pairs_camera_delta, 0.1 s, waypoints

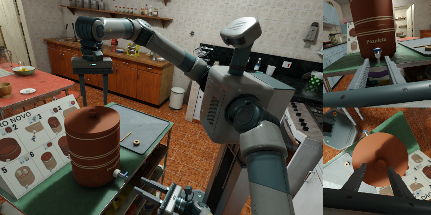R -255 -22 684, -11 88 47, -91 9 -39, 62. L -90 328 747, -90 -28 32, 42 -38 83, 44. Base. Camera 1543, 10 -88 -46

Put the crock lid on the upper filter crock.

R: position x=+82 y=-38 z=+45 rotation rx=-0.1 ry=-0.1 rz=+0.2 | L: position x=+0 y=-1 z=+1 rotation rx=+0.2 ry=+0.2 rz=+0.1 | base forward=+0 left=+0 turn_left=+0.0
